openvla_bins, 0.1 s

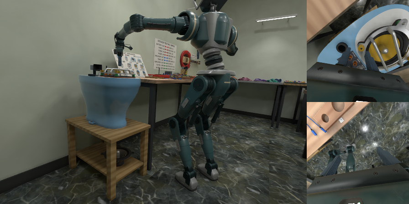R 494 -442 1558, -5 98 17, 86 -5 51, 110. L -265 -296 1218, -5 98 18, 15 19 -97, 43. Base. Camera 846, 5 -98 -18

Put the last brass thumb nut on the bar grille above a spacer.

128 128 128 128 128 128 255 129 126 136 129 116 126 101 128 128 128
